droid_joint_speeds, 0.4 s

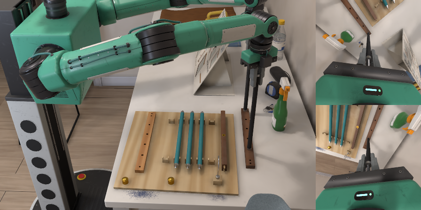R joints 112 10 -119 59 -59 82 98, 738 -79 1064, 0 0 -100, 85 53 0, 15. L joints 95 24 -83 64 90 -100 -98, 739 173 1064, 0 0 -100, -67 75 0, 15. Torso joints 611. Base. Camera 580 -1228 1757, -13 81 -57, 99 12 -5

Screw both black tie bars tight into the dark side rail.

[0.07, -0.03, -0.14, 0.01, 0.14, -0.07, 1.38, 1.00, -0.01, 0.00, 0.02, 0.00, -0.01, -0.01, -1.43, 1.00, 0.000, 0.000, 0.000, 0.000]
